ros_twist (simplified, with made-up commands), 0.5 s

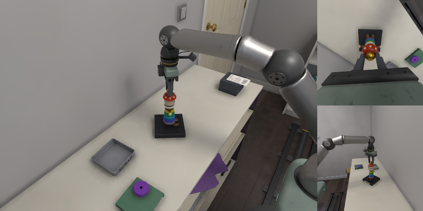R 652 105 219, 0 0 -100, -73 69 0, 33. Camera 243 680 701, 49 -60 -63, -79 -62 -2

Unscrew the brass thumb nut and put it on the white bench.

twist: {linear: {x: 0.000, y: -0.001, z: 0.001}, angular: {x: 0.00, y: 0.00, z: 0.48}}
gripper: {position: 0.014}
